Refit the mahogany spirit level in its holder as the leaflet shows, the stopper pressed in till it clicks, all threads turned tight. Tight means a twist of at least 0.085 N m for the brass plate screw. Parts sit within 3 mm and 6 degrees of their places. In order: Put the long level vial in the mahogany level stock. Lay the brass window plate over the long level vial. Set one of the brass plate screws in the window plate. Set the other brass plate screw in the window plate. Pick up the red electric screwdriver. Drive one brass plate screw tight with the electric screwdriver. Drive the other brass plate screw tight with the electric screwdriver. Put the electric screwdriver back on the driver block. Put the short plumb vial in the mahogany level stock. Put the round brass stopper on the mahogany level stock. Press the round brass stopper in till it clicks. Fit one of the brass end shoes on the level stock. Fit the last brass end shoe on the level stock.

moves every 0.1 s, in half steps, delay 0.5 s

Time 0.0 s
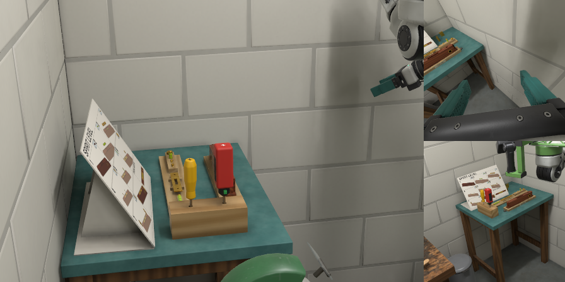C521 R624631704425551542549500587094e618542711

hold
B503501500
B511505500
B521509500
B529512500
B534514500
B536515500
B534514500
B529512500
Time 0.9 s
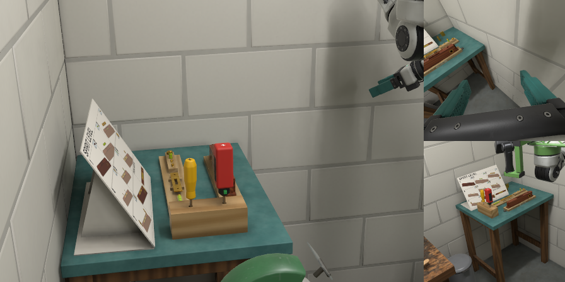C521 R621631701425551542549500587094e616542709

B521509500
B511505500
hold
hold
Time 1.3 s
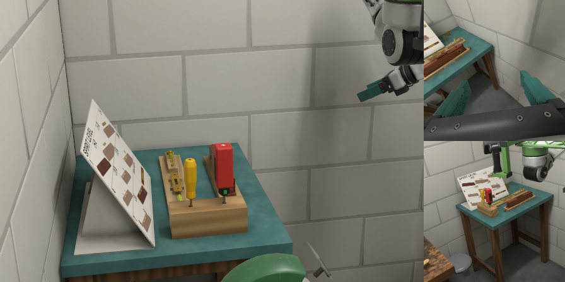C521 R609631690425551542549500587094e605542698

hold
R478504496499498497490
R454510492500496494500
R428518487499492491500e432490482
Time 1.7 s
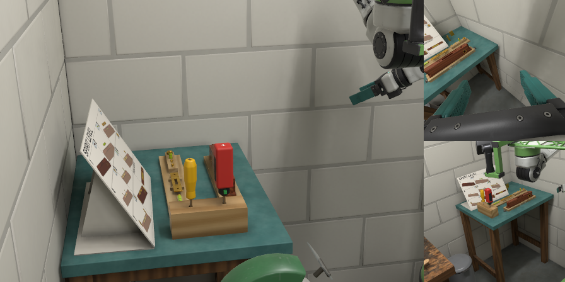C521 R603631684425551542549500587094e598542691

R411522480500490489500e397498472
R399524473499488487500e373506456
R397526468499488487500e364510442
R400526465498488488500e365510427
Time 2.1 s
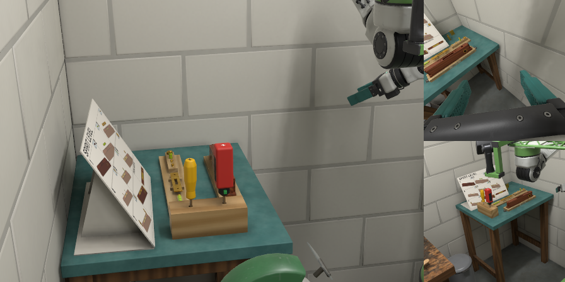C521 R600631684425553541548500588094e596542691

R400526460498488488500e361516406
R401526457498488488500e358522381
R402526453500488489500e364522360
R404526449500486489500e380522341
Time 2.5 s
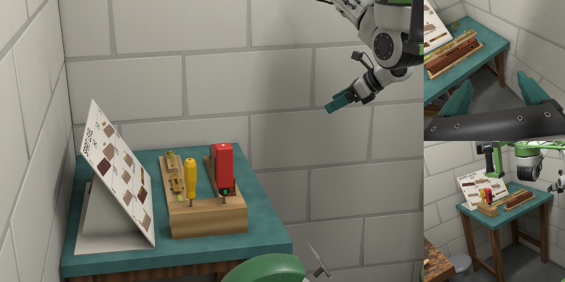C521 R581636679427559535541497591084e575542685

R405526445498486488500e400522323
R406526444497488490500e423520315
R406524444499488491500e447518313
R406524444499486491500e470518320
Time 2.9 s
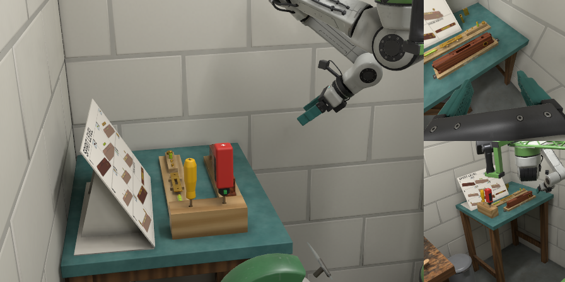C521 R559642671430566528532495594084e545545665

R406524444499486491500e492506346
R408526444499486491500e505506367
R406524444497486490500e514504383
R406524444497486490500e518514389
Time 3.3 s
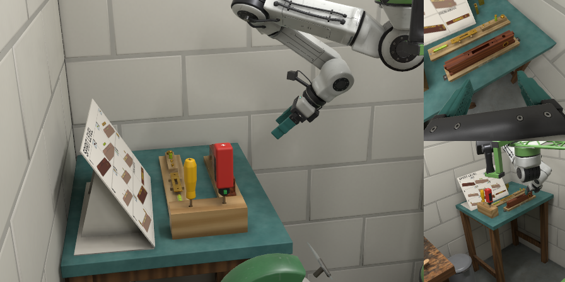C521 R539648660433571520523494597084e523550629

R408524444498486493500e519510415
R408524444498484493500e516502444
R407524446497484492500e513500462
R408524444497486492500e514522449
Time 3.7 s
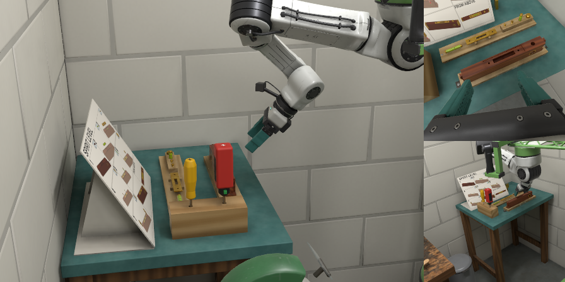C521 R518654648436576512512494599084e519552595

R410524445498486493500e511528457
R412526446498486495500
R418530452495486496500
R437528462497490497500
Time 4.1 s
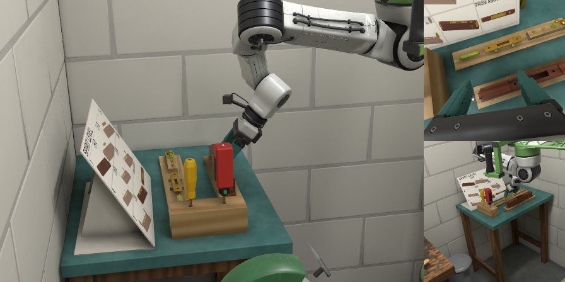C521 R498659636440580503500496600084e522554577

R462524476499494497500
R483514489
hold
hold
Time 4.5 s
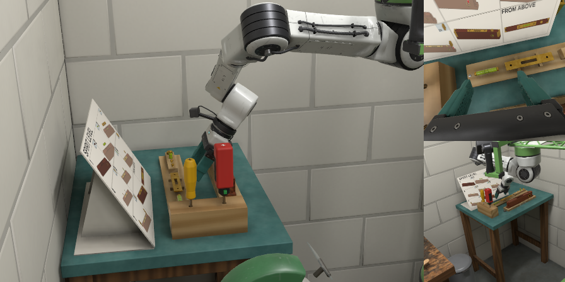C521 R478665625444583495489499599084e524558569

hold
hold
hold
hold
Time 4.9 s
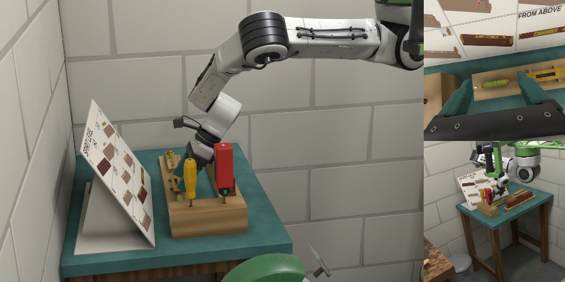C521 R471669620445583492485500599084e524562569

R502498501
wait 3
R491516494
R484532492
R486546492500498500500
R493550495
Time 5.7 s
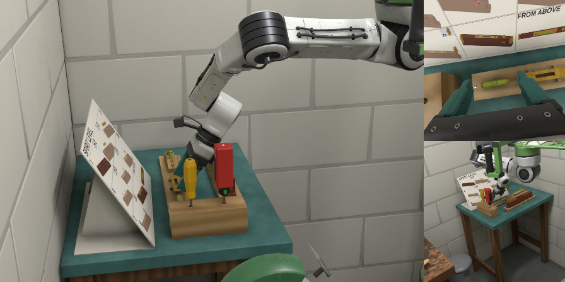C521 R471669620445583492485500599084e524562569

R499542497
R500526500e503540486
R500512500e505528483
hold
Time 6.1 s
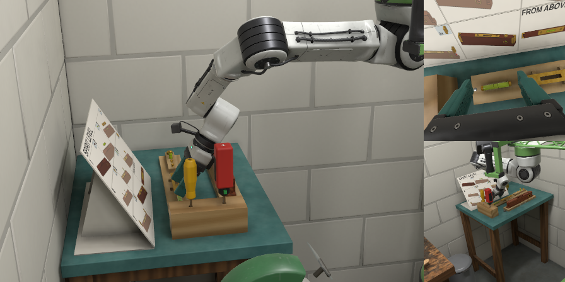C521 R469674619445583492485500599084e523565569

hold
R502500501500500500482
hold
hold
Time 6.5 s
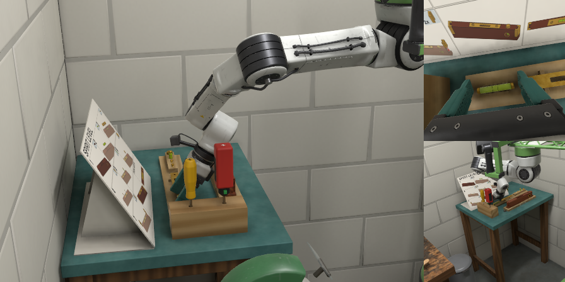C521 R468682619445583491484500599084e523574569

hold
hold
hold
hold
hold
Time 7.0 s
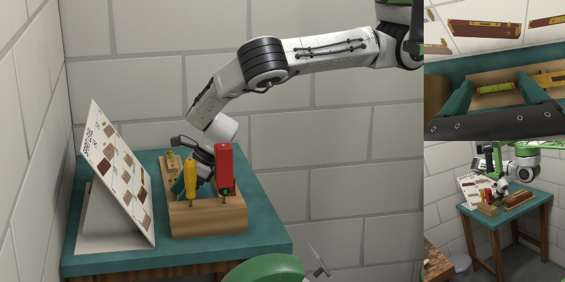C521 R468682619445583491484500599084e523575568

R500486500
R500472504
R512460520
R526458538
R541460559
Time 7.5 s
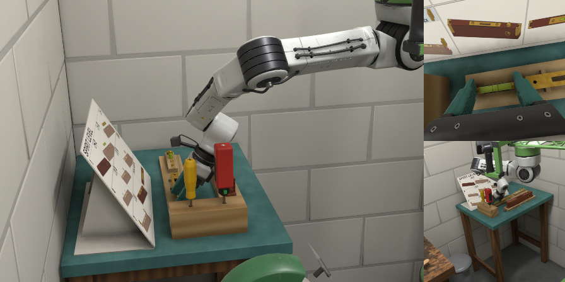C521 R468682619445583491484500599069e523575568

R550468574
R554472581
R555474584e482494557
R556474582e482490566
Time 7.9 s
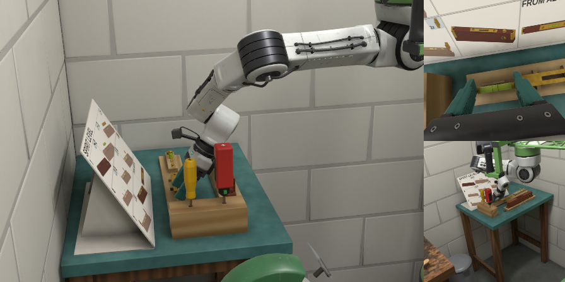C521 R470676622445583492484500599069e523572568

R554474581
R553478579
R550484576
R539496558
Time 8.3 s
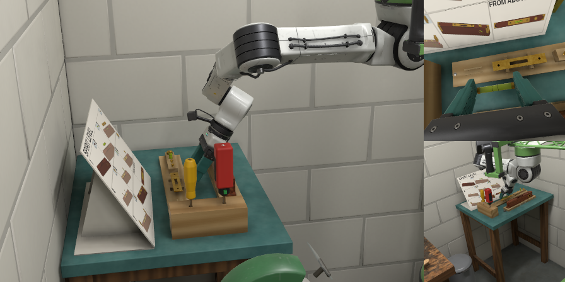C521 R481669637445583492485500599069e521569576

R526506538
R510506517
R503502503
hold
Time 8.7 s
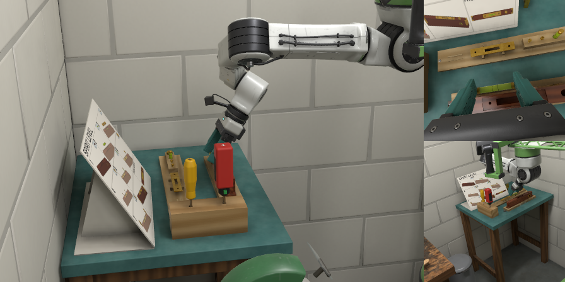C521 R493664654445583492484500599069e517568589

hold
R500512500
R500522500
R500524500
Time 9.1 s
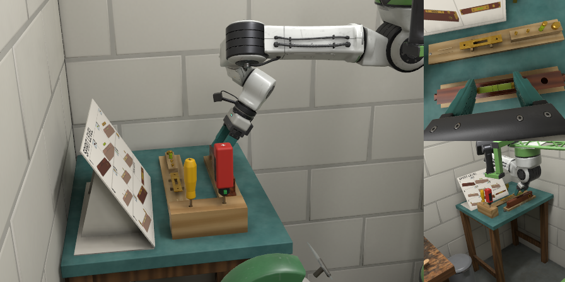C521 R497664661445583491484500599069e516571598

R500518500
R502510501
hold
R500500500
hold
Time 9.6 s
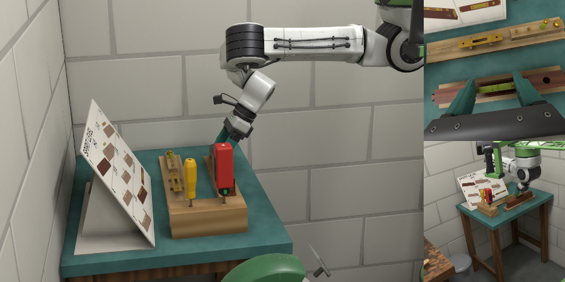C521 R497667661445583491484500599069e516572598

hold
hold
R500500500500500500510
R500500500500500500509
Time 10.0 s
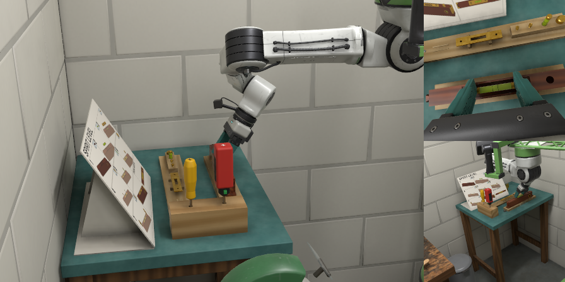C521 R497670661445583491484500599069e516574599

hold
hold
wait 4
R500484500
R498468499502498501500e501472498
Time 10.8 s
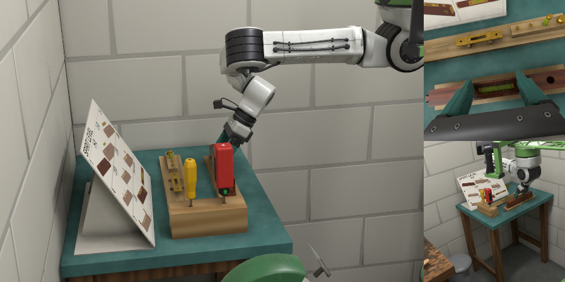C521 R497670661445583491484500599078e516575598

R491462494509486495500
R480466492519472490460
R464484483529454486500
R453502482535440482500
R448514479535434477500
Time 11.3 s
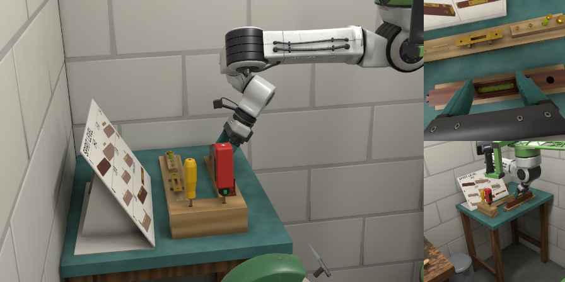C521 R497669661445583491484500599078e516574598

R450516480533432476500e510544459
R451518478530428478500e508542473
R450518480526428478500
R451522478520428476500
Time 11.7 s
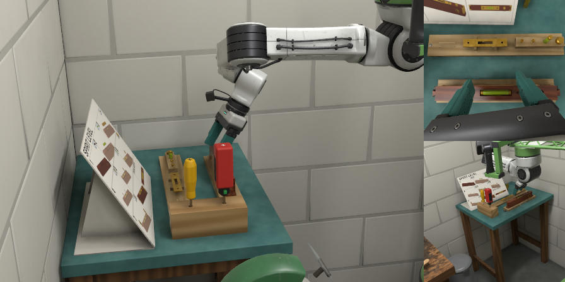C521 R493662659452588492465489593078e517572591

R451520478518428475500
R453522482513432477500
R459522484508440480500e499526530
R472522489505458487500
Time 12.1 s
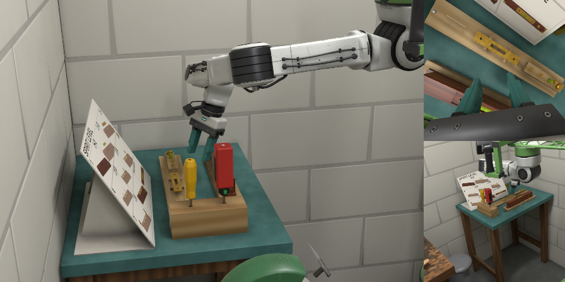C521 R482665655472596495421480558043e519581583

R483518493503474493500
R494510498501488496500
R498502499
hold
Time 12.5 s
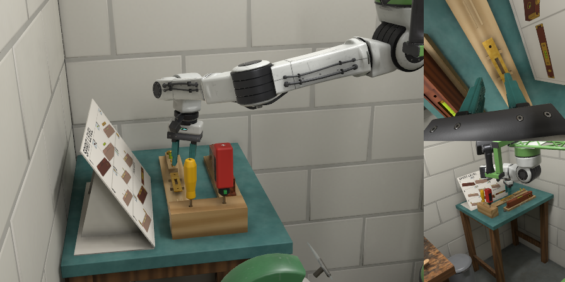C521 R471670650492600499401492507038e520592584

hold
R500518500
R500536500
R500540500
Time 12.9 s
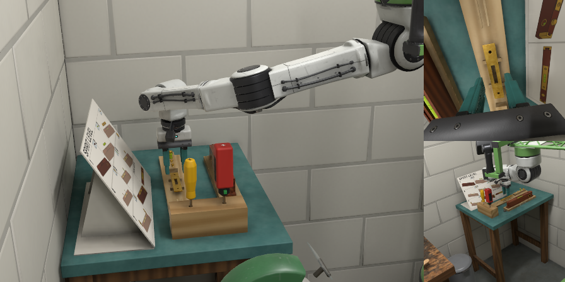C521 R467674649500600500401500485038e520595588

R500528500
R500514500
hold
hold
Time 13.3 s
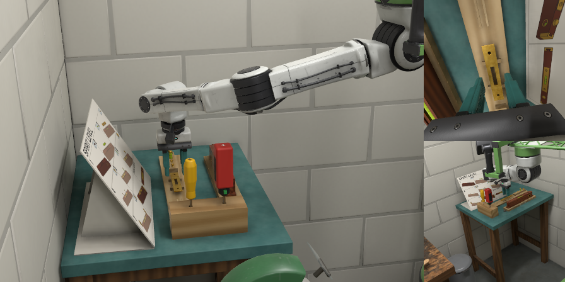C521 R467677649500600500401500485038e520596589

R500500500500500500481
hold
hold
hold
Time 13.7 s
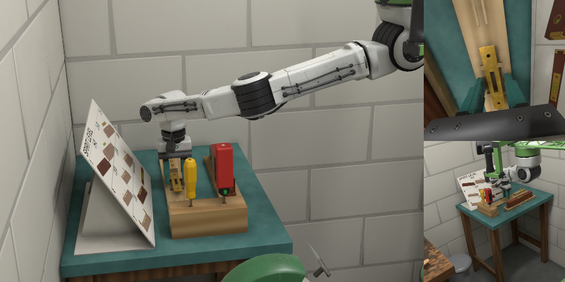C521 R467682649500600500401500485038e520600590

hold
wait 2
R500498500500500500495
hold
hold
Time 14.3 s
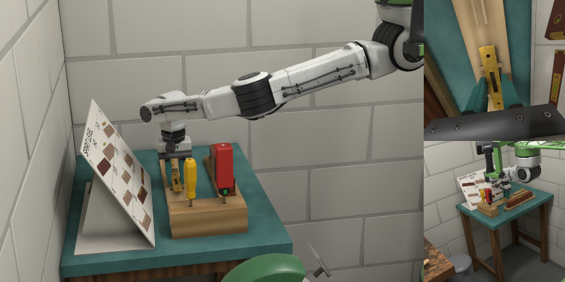C521 R467682649500600500401500485024e520600590

R502482501
R509464504
R538454519e497472480
R565454536e497470480
R584456548e497472486
R592460549e496478494
R594466550e495480502
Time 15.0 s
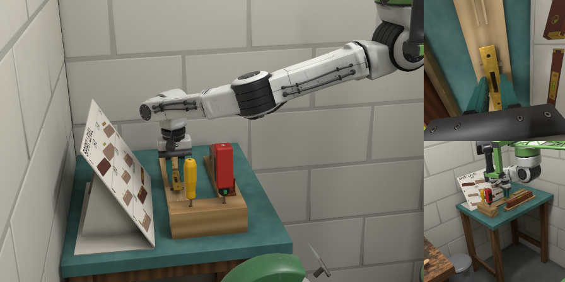C521 R467680649500600500401500485023e520599590

R590474549
R569492538
R544510524
R521514513
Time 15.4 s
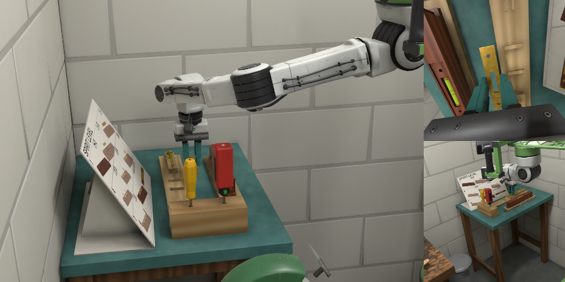C521 R481670657499600500401499485023e520593586

R509504506
hold
R500498500
R499500497
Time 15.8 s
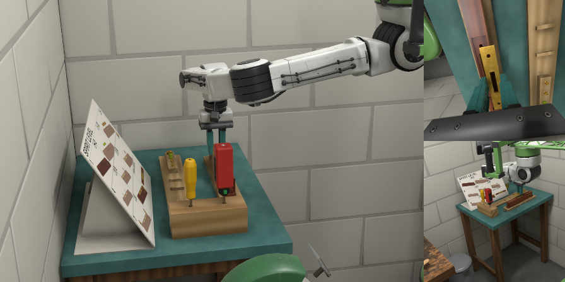C521 R498667665500600500401500485023e519591587

R502504490
R503506482
R504508478
R504510480
R503508488
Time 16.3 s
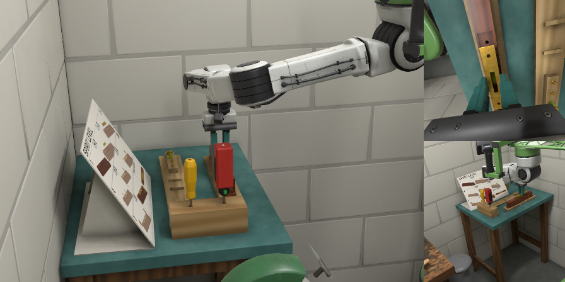C521 R499668666500600500401500485023e519592588

R502504494
R501502498
R500500500499500502500
hold
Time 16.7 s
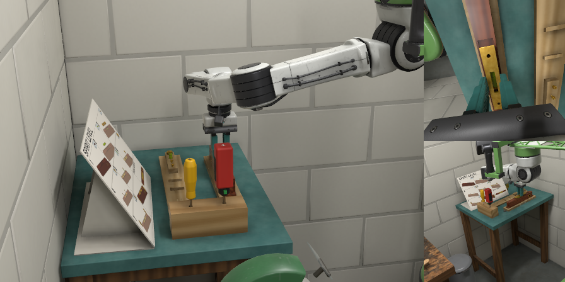C521 R500669663500600500401500485023e520593585

hold
hold
hold
hold
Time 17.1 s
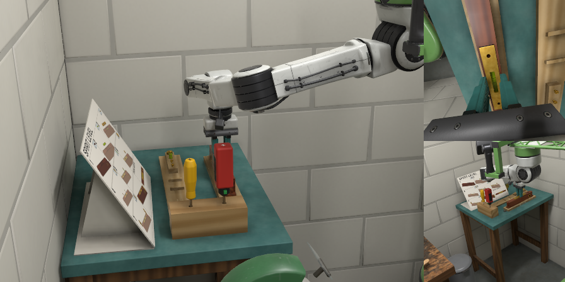C521 R500671662500600500401500485023e520594583

R503500499499500502500
hold
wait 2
R500500500500500500510
R500500500500500500508
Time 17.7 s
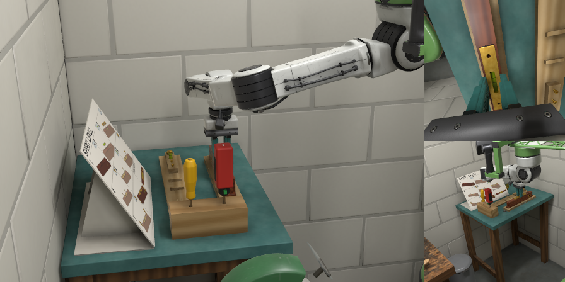C521 R500671662499600500401499485023e520594583

hold
hold
hold
hold
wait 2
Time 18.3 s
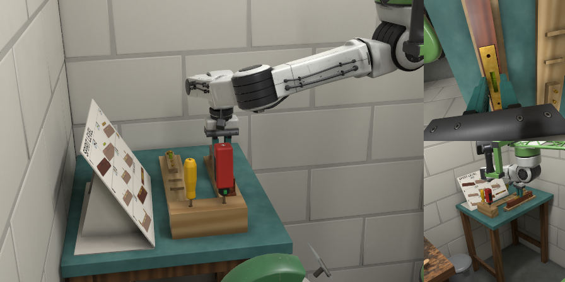C521 R500671661498600500401498485023e520594583

R500486500
R496474500
R476474508e494478510
R450482519500500500489
R427494527
